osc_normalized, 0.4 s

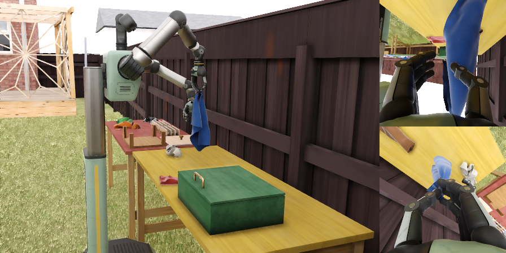R 527 1 464, 0 0 -100, -74 67 0, 0, tips 0 -11 144, 23 -2 145, 0 6 148, -23 -2 145. L 520 117 271, -31 -77 -56, 93 -37 -1, 32, tips 0 25 145, 23 -22 146, 0 -25 146, -23 -25 146. Base. Camera -247 -2083 634, 32 93 -18, 95 -32 1

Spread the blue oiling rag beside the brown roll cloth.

[0.002, -0.004, 0.000, 0.000, -0.001, -0.245, 1.00, 0.000, 0.000, 0.000, 0.000, 0.000, 0.000, 0.000, 0.000, 0.000, 0.000, 0.000, 0.000, -0.072, -0.031, -0.015, -0.013, 0.000, 0.117, 0.67, 0.000, -0.030, -0.009, 0.000, 0.015, -0.002, 0.000, 0.022, -0.006, 0.000, 0.016, -0.006, 0.000, 0.000, 0.000]
